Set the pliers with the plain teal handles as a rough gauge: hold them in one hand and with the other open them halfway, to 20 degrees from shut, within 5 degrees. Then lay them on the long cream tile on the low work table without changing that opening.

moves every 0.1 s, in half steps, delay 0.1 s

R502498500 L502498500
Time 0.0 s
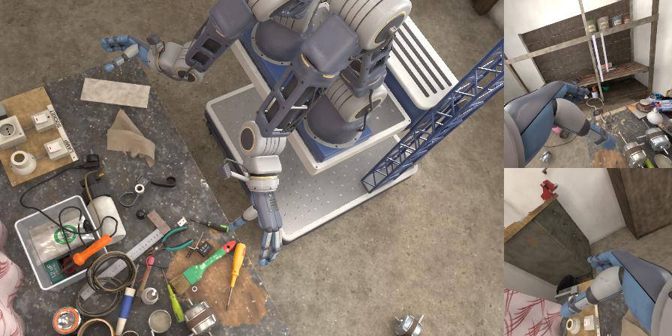C565 R451755428407522471479532592081t513490603i518589604m503590605r489590602e531665410 L533744313464577447440524576080t513510603i518411604m503411605r489410602e568647386

Lm500501500
Li498500500m500516499r500509501
Li496500500m500537488r500536496
Li496500500m501548468r502554473
Li497500500m502537463r502546457
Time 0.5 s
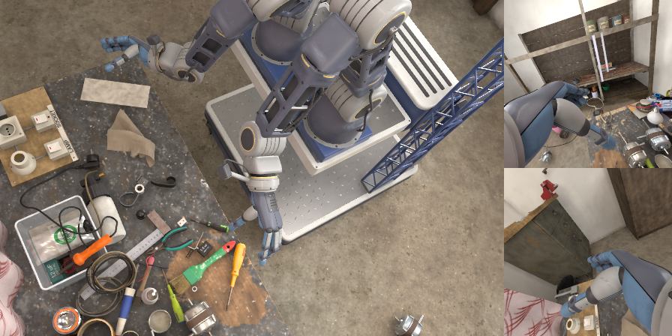C565 R451755428407522471479532592081t513490603i518589604m503590605r489590602e531665410 L533744313464577447440524576074t513510603i515411604m503437600r489432602e568647386

Lm502517472r502523461
hold
Lm500502494
Rt500501500i500499500m500499500r500499500 Lt500499500i500501500m500500496r500499495
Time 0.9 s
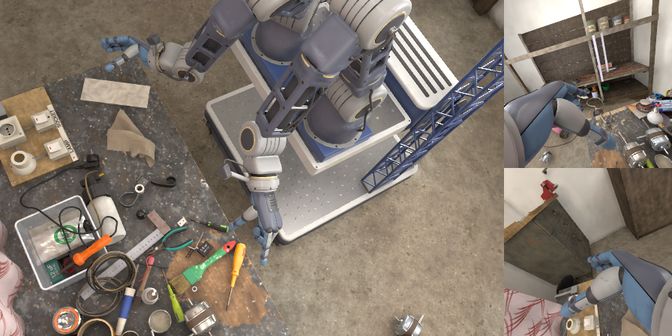C565 R451755428407522471479532592081t513490603i518589604m503590605r489590602e531665410 L533744313464577447440524576061t513510603i513411604m505463566r491467560e568647386

R504504494496504500500t500512501i500488501m500488500r500488500 L496502498500506502500t500489501i500511501
R509510485492512495500t500511501i500486501 L491510489498514502500t500486501i500513501
R514518473489518493500t500514501i500487501m500488500r500489500 L486518481498522502500t500485501i500515501m500500499
R519524463485524491500t500512500i500489500m500488500r500489500 L482524478498530504500t500488500i500513500
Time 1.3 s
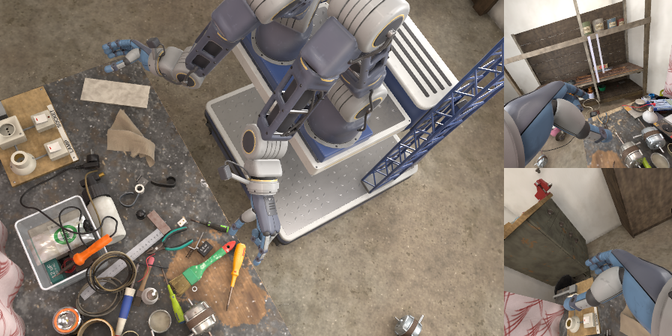C565 R452757426406523476485536592066t513500604i518577605m503579605r489579602e532665409 L531746312460576449445524580044t513500604i513422605m505463563r491466555e567648385

R523528460483528491500t500512500i500489500m500488500r500488500 L480526478498534504500t500487500i500513500
R524528456481528490500t500511500i500490500m500488500r500489500 L480528480498536504500t500487500i500512500
R524530456481528488500t500511500i500488500m500488500r500488500 L479528484498536504500t500495500i500504500
R524530456481530488500t500510500i500494500m500489500r500489500 L481526488498536504500t501484497i501515497m500500498r500500498
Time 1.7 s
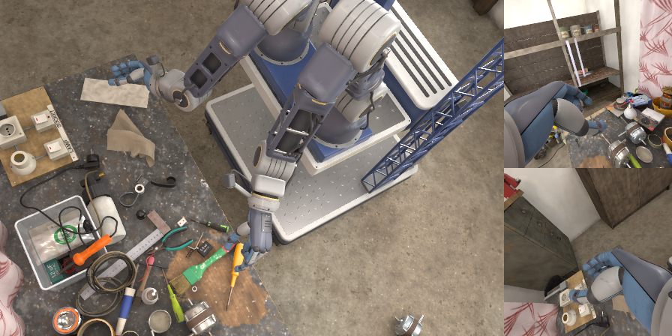C565 R456764417404528492506548588040t513513605i518565606m503566605r490566602e534667405 L526752307447574460466524591022t513485605i513438605m505463562r491466555e564651377

R524530458481530488500t500505500i500494500m500495500r500495500 L483526493496538506500t500498500i500503500m500501500r501500500
R524530456481530488500t500503500m500497500r500496500 L482526497496538506500i499500500m500500501
R524530458481530488500t500503499i500495499m500498499 L484526499498538504500t501490498i501511498m500500499r500500499
R524530458481528488500t501514496i500491497m500494498 L488526501498538504500t499501500i499498500m500499500r500500501
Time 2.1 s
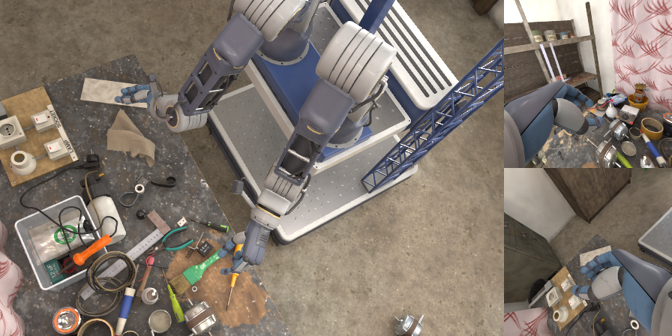C565 R461771408407536508529558576025t513520605i518557606m503558605r490558602e532670403 L522758306435572474490526596015t513480604i513442605m505464562r492466555e563656366

R522528458481528490500t500502500i500500499m500499500 L492526505498538504500t500501500
R522528458481530490500i500503501 L493526509498536504500t499506501m500500501r500500501
R522530458481530488500 L497526512498536506500
R522530458481530488500i500502501 L499526514498538506500
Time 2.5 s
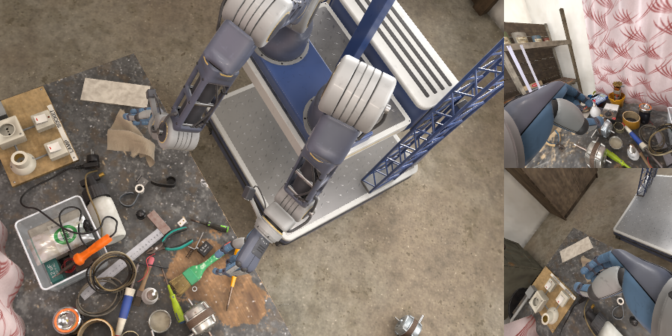C565 R466778399414545522549565559019t513524604i518556605m503556605r490557602e527674402 L520764308429570492516528595015t513480604i513441605m505463562r492466556e564662355

R522528458481528488500 L503526516496538504500
R522528458481528488500t500499500 L506526519496536504500
R522528458481530488500 L510526521498536504500
R522528458481530488500 L514526521498538504500
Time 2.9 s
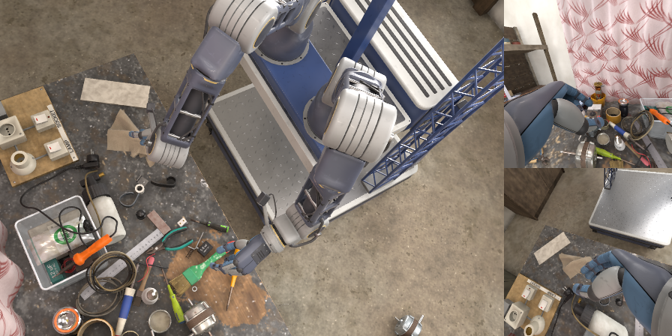C565 R471785390424556533565566537021t512523605i518557606m503556605r490557602e521678401 L520770312427567510540531586016t512480604i513441605m505463562r492466555e567669344

R519528459481528490500 L518526522498538504500
R520530457481528490500 L522526524498536504500
R520530457481530488500 L526526526498536504500
R521530460481530488500 L528526526498536504500
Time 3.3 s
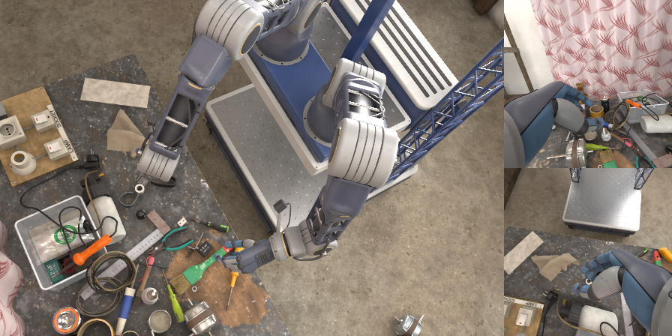C565 R476792381437567540576564512022t512522604i518557606m503556605r490557602e516683400 L524776317430566528561534572016t512481604i513441605m505463562r492466555e570676336

R521528462479528490500 L530524523498534504500
R521528460479528490500 L530522521498530504500
R519528459481528488500 L527518518498524504500
R519530459481530488500e480528496 L521514514498518502500
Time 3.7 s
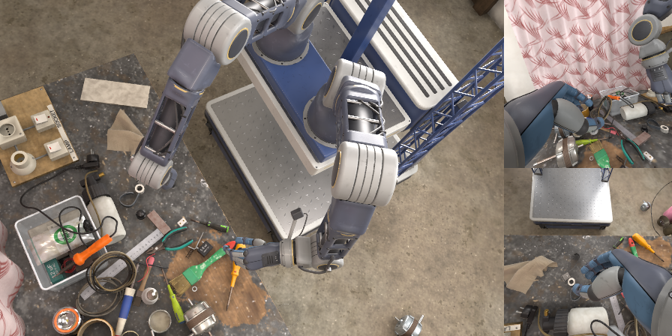C565 R481799372452577541580558486022t512522604i518557606m503556605r490557602e511688401 L531782322437565543575537555016t512481604i513441605m505463562r492466555e573683330

R519528459481530488500 L515508509500512502500
R521530460481528488500
R521530462481528488500 L502498502500502500500
R519530461481530490500
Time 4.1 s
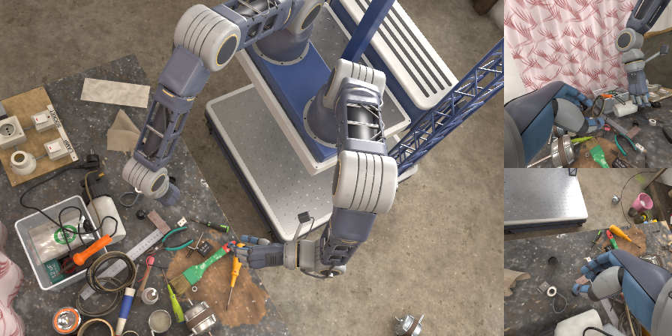C565 R485806362468586539579547461022t512522604i518557606m503556605r490557602e506694400 L533783324440564547578538549016t512481604i513441605m505463562r492466555e574687327

R519528459479530490500 L500498500
R521530462479530488500
R521530462481528488500
R521530462481528490500
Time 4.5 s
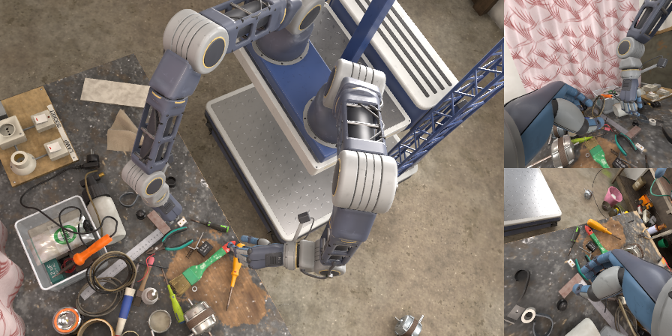C565 R490813354483593531571534438022t512522604i518557606m503556605r490557602e501700402 L533783324440564547579537549016t512481604i513441605m505463562r492466555e574687327

R523530462481528490500
R521530462481530488500
R521530462481530488500
R519530463481528490500
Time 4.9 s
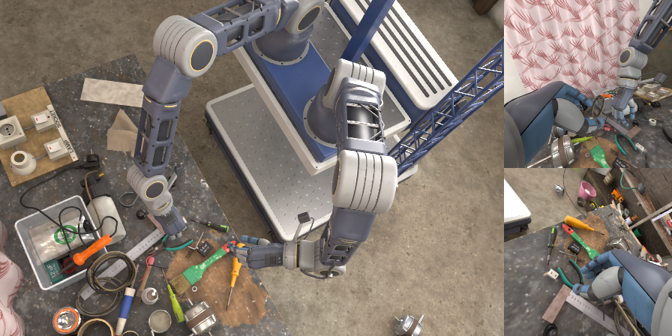C565 R495820344496598520557519420022t512522604i518557606m503556605r490557602e496707404 L533783324440564547579537549016t512481604i513441605m505463562r492466555e574687327

R519526467481526490500
R516522471483524491500
R514518475487518493500
R512516481490514495500
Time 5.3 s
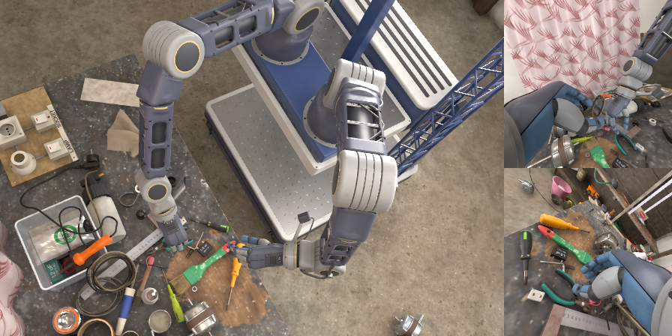C565 R499826337506600508542505409022t512522604i518557606m503556605r490557602e490715407 L533783324440564547579537549016t512481604i513441605m505463562r492466555e574687327

R509510487492510495500
hold
hold
hold
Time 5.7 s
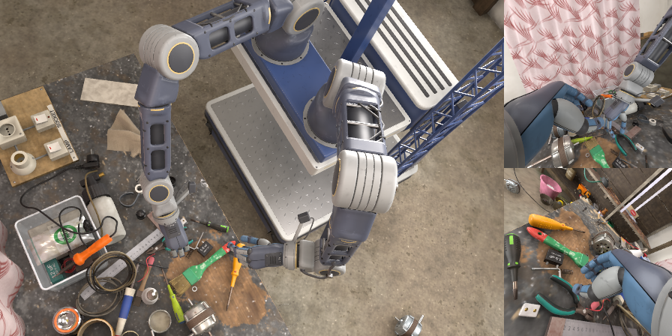C565 R500828334509600503537500407022t512522604i518557606m503556605r490557602e488720409 L533783324440564547579537549016t512481604i513441605m505463562r492466555e574687327

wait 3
R502496502 L502496502
hold
hold
R500500500
R498516500
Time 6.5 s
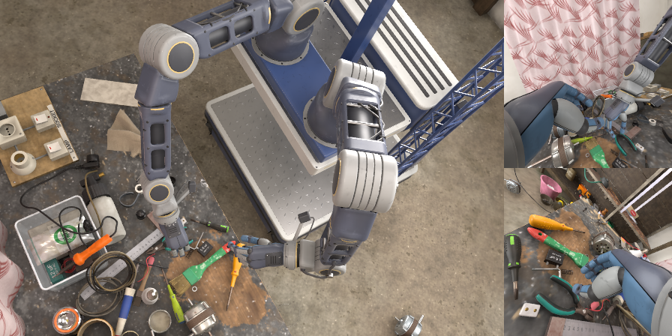C565 R500827335508600503537500407022t512522604i518557606m503556605r490557602e488720409 L533783324440564547579537549016t512481604i513441605m505463562r492466555e574686328

R496534500
R498544502
R498542502
R500538500
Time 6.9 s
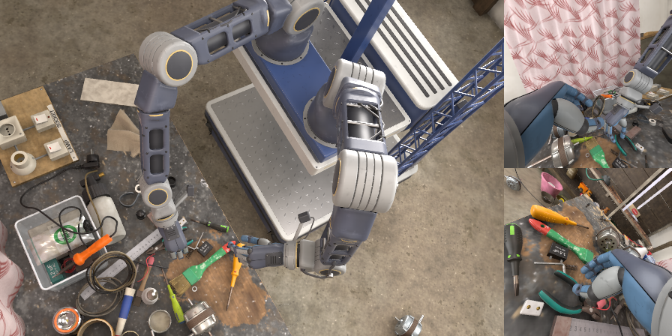C565 R500835335509600503537500407022t512522604i518557606m503556605r490557602e487726409 L533783324440564547579537549016t512481604i513441605m505463562r492466555e574686328

R500532500
R500522500
R500514502
R500508502
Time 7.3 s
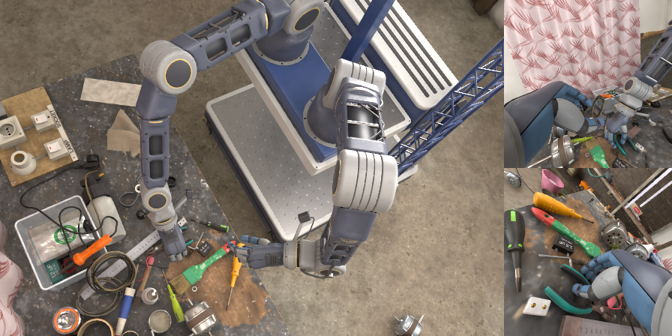C565 R500841334509600503537500407022t512522604i518557606m503556605r490557602e488733408 L533783324440564547579537549016t512481604i513441605m505463562r492466555e574686328

R500502502
hold
Rm500501501
Rt500505500i500494500m500496501r500494500
hold
Rt500505500i500494500r500494500
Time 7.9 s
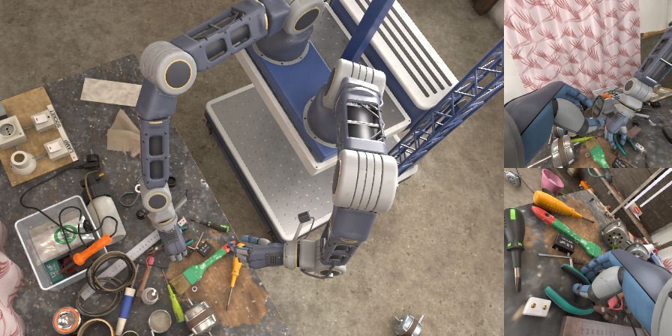C565 R500842334508600503537499407018t512524605i518554606m504555605r489554603e488734408 L533783324440564547579537549016t512481604i513441605m505463562r492466555e574686327

Rt500505500i500494500m500495500r500494500
Rt500499500i500494500m500495500r500494500
Rt500499500i500499499m500495500r500494500
Rm500495500r500494499
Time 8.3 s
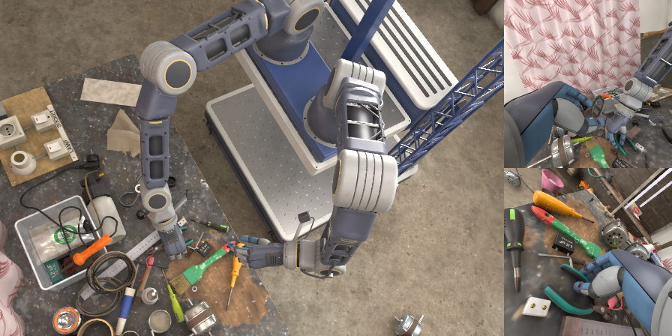C565 R500842334508600503537499407011t513526605i518550607m504549605r489547603e488734408 L533783324440564547579537549016t512481604i513441605m505463562r492466555e574686328

Rm500495500
Rm500498501r500499499
Rt501517495i499492498m500498499r500498499
Rt503531487i499484494m500495497r501497499
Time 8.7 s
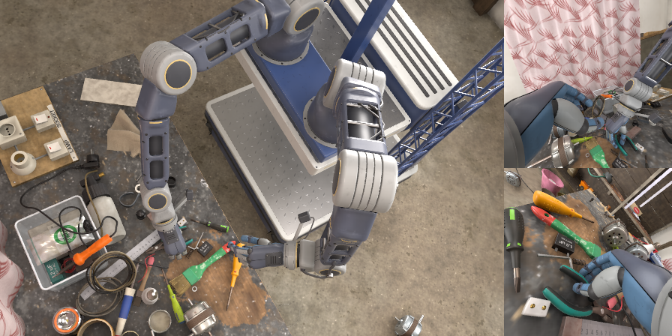C565 R500842334508600503537499407011t513524605i518550605m504546605r489544602e488734408 L533783324440564547579537549016t512481604i513441605m505463562r492466555e574686328

Rt505539478i499479490m500491494r501495498
Rt504536480
Rt504536480i499478489m501489494r501494497
hold
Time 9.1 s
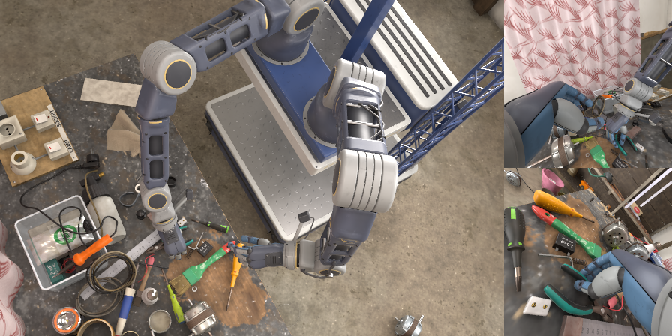C565 R499842334508600503537500407006t514529604i517549605m502547605r489544602e488734408 L533783324440564547579537549016t512481604i513441605m505463562r492466555e574686328

hold
R502486502
R502468502
R500446500500506500500
R500430502500512500500
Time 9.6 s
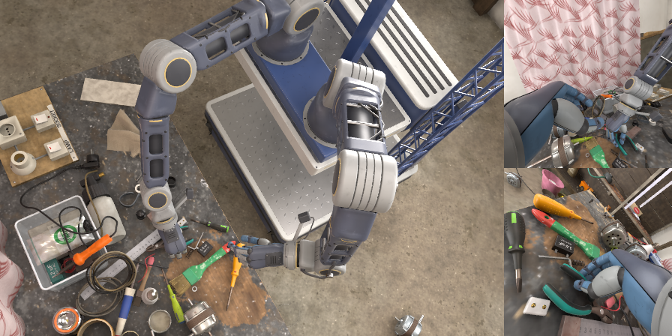C565 R500839334508600503537500407006t514528604i517548605m503546604r490543602e487731409 L533783324440564547579537549016t512481604i513441605m505463562r492466555e574686328

R496424506500522502500t502536480m501490495r501496498
R491424511500532500500 L498498504
R484430521502536500500 L487502517
R477436530502536500500 L469508534
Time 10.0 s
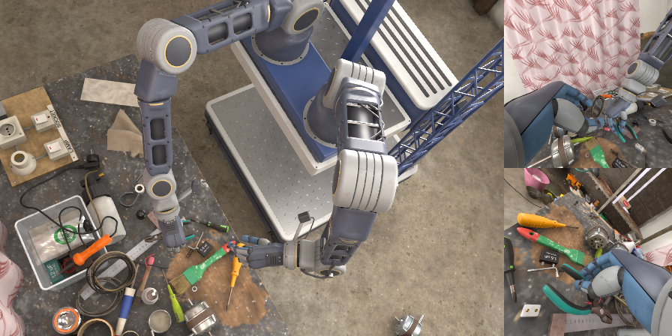C565 R499824336509600502522500403007t514528604i517548605m504546605r490543602e486717413 L533783324440564547579537549016t512481604i513441605m505463562r492466555e574686328

R469446540500538500500 L454512548e461506507
R462456547500538500500 L445514560
R457468553500536500500 L438514567
R455478554500536500500e475488564 L436516569
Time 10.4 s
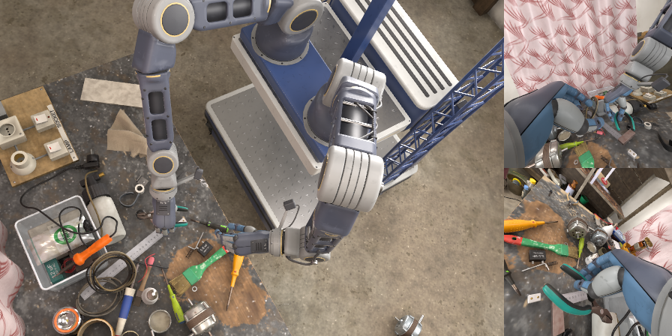C565 R492813343509600500494500400007t514528604i517548605m504546605r490543602e484705422 L524786333440564548579537549016t512481604i513441605m505463562r492466555e567688329

R453484556500536500500 L434518569
R453488558500536500500 L434516569
R453488556500536500500 L434516569
R455488556500536500500 L434516571e438524523
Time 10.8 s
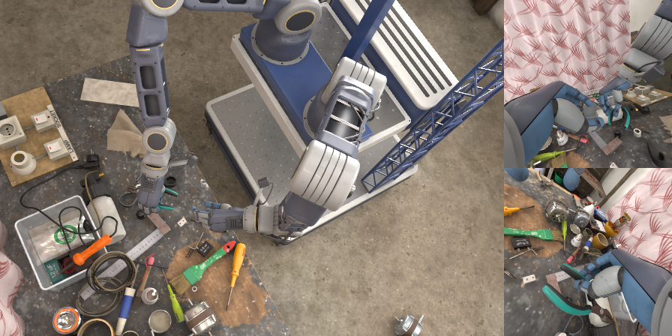C565 R482809355508600497468500405007t514528604i517548605m504546605r490543602e479703436 L510790348440564547579537549016t512481604i513441605m505463562r492466555e557691331

R455488556502536500500t501536480r500497499 L434516569e438524527
R453488558502536500500 L434516569e439526529
R453488556500536502500 L436516567
R455490556500536502500r501495498 L439516563
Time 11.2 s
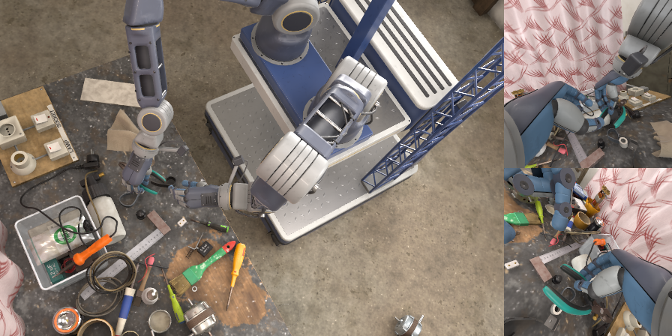C565 R472807367508600495444500417007t514528604i517548605m504546605r489544602e477701447 L495794363440564547579537549016t512481604i513441605m505463562r492466555e544696337

R457490555500534500500e497496540 L447514556
R460488551500532500500e499494536 L454512550
R464490543500528500500e499496530 L462508541
R473492534502522500500e500496520 L471506530
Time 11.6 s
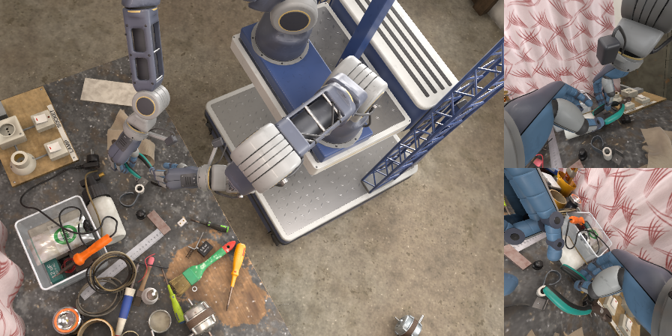C565 R462806379506600493424500435007t513528604i517548605m504546605r490544602e476700456 L483797375440564548579537549016t512481604i513441605m505463562r492466555e534701343

R486494519502512500500e501496506 L485502517
Re502496498
R500498500500500500500
hold
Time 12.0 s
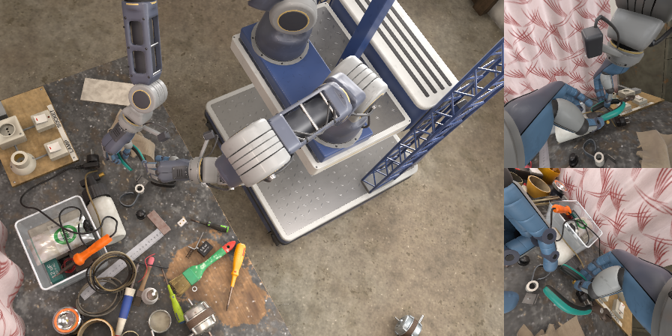C565 R459805384505600493418500443007t513528604i517548605m504546605r490544602e476699459 L479798379440564547579537549016t512481604i513441605m505463562r492466555e530703345

hold
R502496502
hold
Rt501535481m500489494
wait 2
L491510511
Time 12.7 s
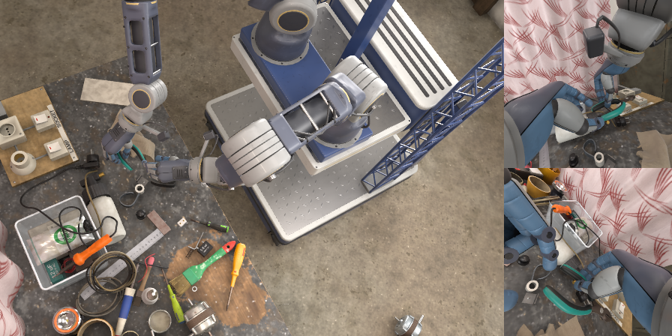C565 R459805384505600493418500443007t513528604i517548605m505546605r490544602e476699459 L479798379440564547579537549016t512481604i513441605m505463562r492466555e530703345

L480522522498500500500
L474528526
L476526522498500500500
L481520516
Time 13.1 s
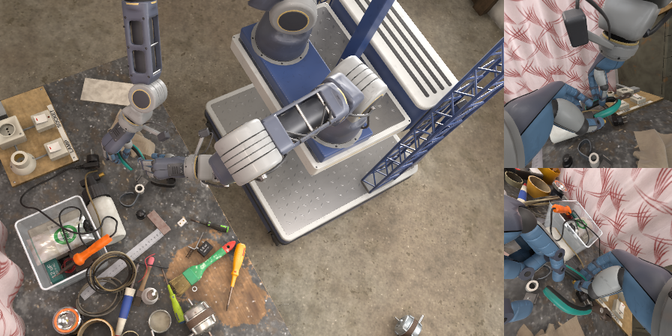C565 R459805384505600493418500443007t513528604i517548605m505546605r490544602e476699459 L476802383440565547579538549016t512481604i513441605m505463562r492466555e527707347

L487514513
L493508507
R502498500
hold
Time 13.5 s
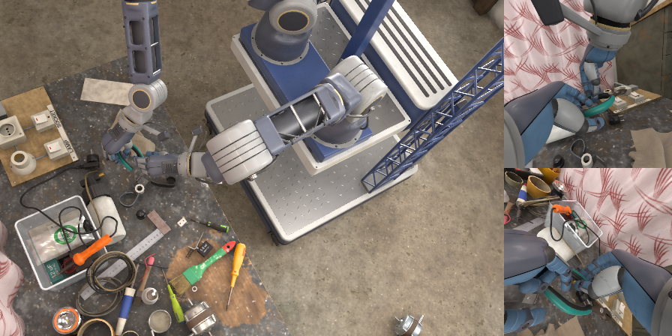C565 R459805384505600493418500443007t513528604i517548605m505546605r490544602e476699459 L472806386440565547579538548016t512481604i513441605m505463562r492466555e524711349

hold
Lt500495500i500503500
hold
Li500504500
R500496500 Lt500496500i500504500
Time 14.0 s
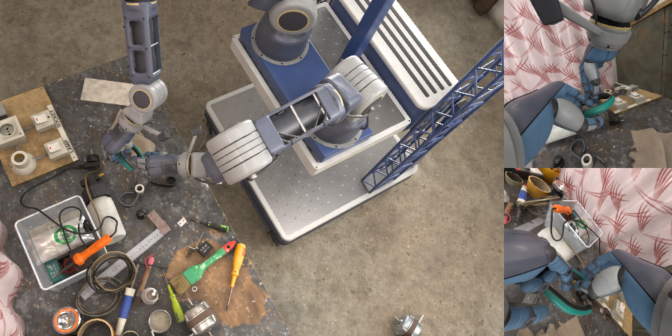C565 R459805384505600493418500443007t513528604i517548605m505546605r490544602e476699459 L472806386440565547579538548012t513477604i513443605m505463562r492466555e524711349

Lt500497500
Lt500497500i500504500
Lt500496500i500504500
Lt500496500
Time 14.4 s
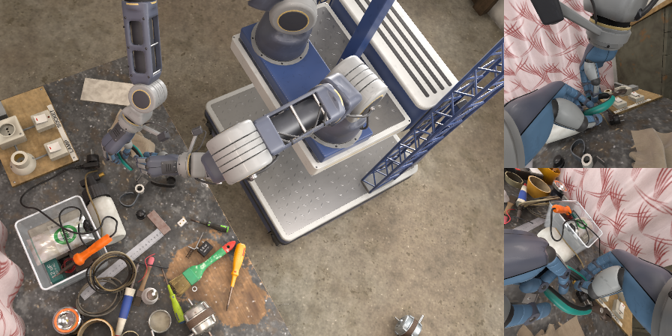C565 R459805384505600493418500443007t513528604i517548605m505546605r490544602e476699459 L472806386440565547579538548006t513474604i513446605m505463562r492466555e524711349

Lt500496500i501504500
Lt500498500i500499500
Lt500497499i500504499
Lt500493497i501508497m500500498r500500498
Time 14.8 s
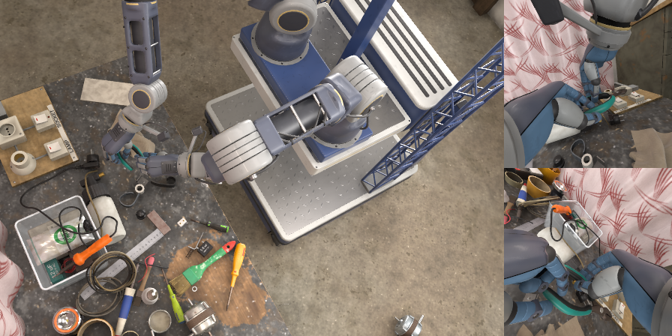C565 R459805384505600493418500443007t513528604i517548605m505546605r490544602e476699459 L472806386440565547579538548002t513471605i513448605m505463562r492466555e524711349

Lt501490496i502512496m500500497
Lr500500497
Lm500500497
Lr500500498
Lm500500497r500500498
L502498502r500500498
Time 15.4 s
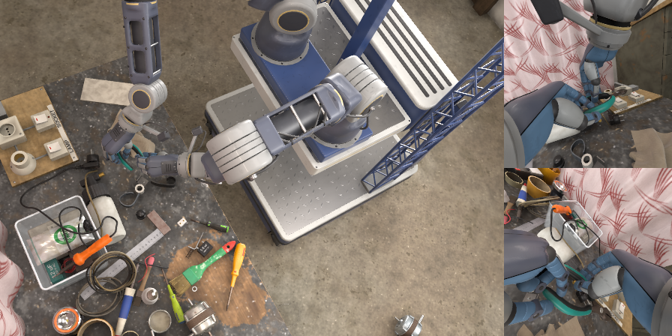C565 R459805384505600493418500443007t513528604i517548605m505546605r490544602e476699459 L472806386440565547579538549001t513470604i513450605m505463558r492466552e524711349

L503498506500494502500
L507498511500486502500m500500498r500500498
L511498517500478500500
L512498521500474500500
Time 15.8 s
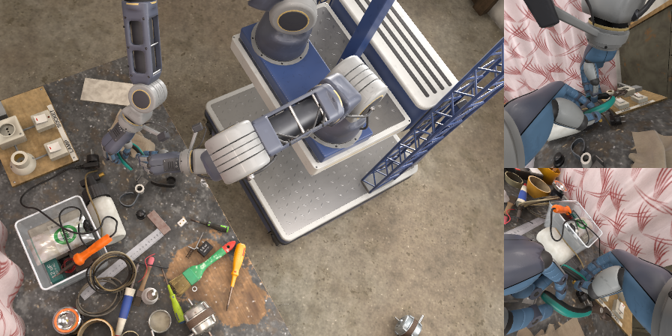C565 R459805384505600493418500443007t513528604i517548605m505546605r490544602e476699459 L473806387436565542575538554001t513470604i513450605m506463556r492466550e523712350

L512500523500472502500m500500498r500499498
Rt500535481m499488493 L510500523500472502500
L508498519500476502500
L507498515500482500500
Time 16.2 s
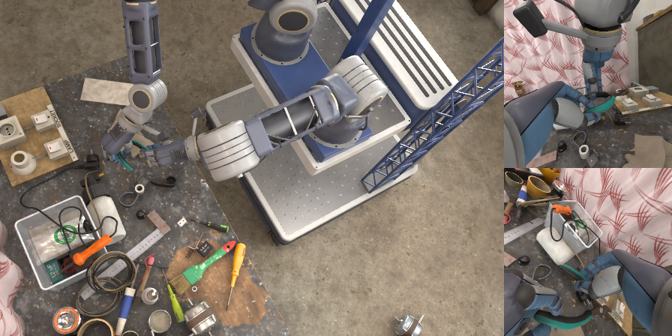C565 R459805384505600493418500443007t513528604i517547605m507546605r490544602e476699459 L475806391429564529562539568001t513470604i513450605m506463554r492465548e519718353

L503498508500490500500m500499499r500499499
Rm497487492
L502498500
hold
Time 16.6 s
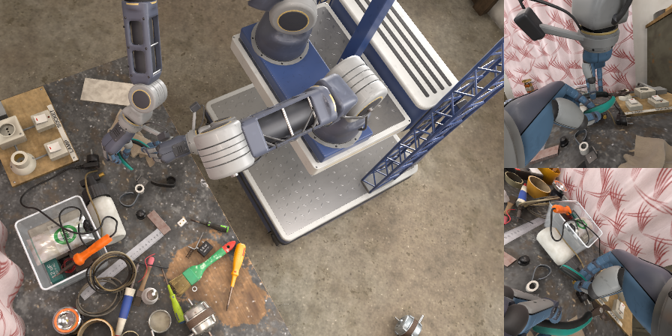C565 R459805384505600493418500443007t513527604i517547605m505546604r490544602e476699459 L475806392427564524558539572001t513470604i513450605m506462553r492464547e518721355

Rm500490495 Lt500493498i501508498
Rm501491496 Lt500498499i500503499
Lt500501500i500499500
Lt500503500i500497500
Lt500505500i500495500
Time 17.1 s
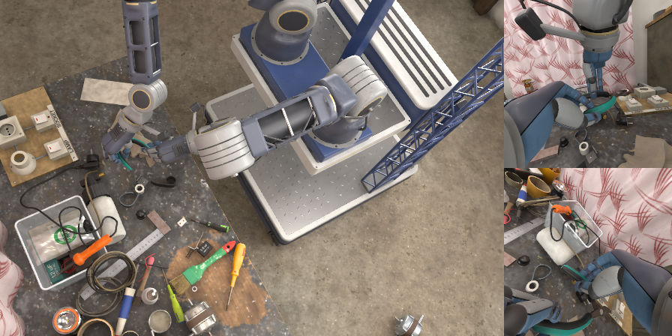C565 R459805384505600493418500443007t512527604i517547605m503546605r490543602e476699459 L475806392427564524558539572003t513471604i513449605m506462553r492464547e518721355

Lt500509500i500492500m500502503r500501504
Li500494500m500501503r500502505
Lm500501507r500502506
Lm500501506r500501505
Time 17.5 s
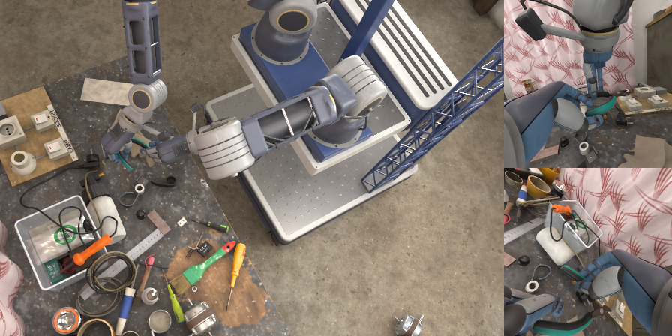C565 R458805384505600493418500443007t512527604i517547605m503546605r490544602e476699459 L476806392427564524558539572013t513478604i513442605m506463555r492465550e518721355

Lm500500505r500500504
L502496500m500500503
L516486495
L531472489
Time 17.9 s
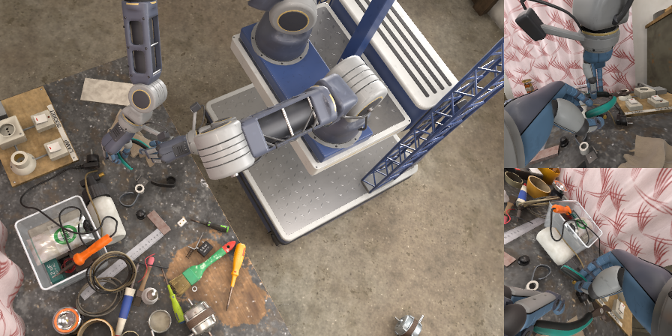C565 R459805384505600493418500443007t512527604i517547605m503546605r490544602e476699459 L476806392427564524558539572015t513480604i513441605m506464561r492466555e518721355

L542460479500498500500
L547454468500494500500
L540458453500490500500
R502498504t503536481m501490494 L531464440500486500500
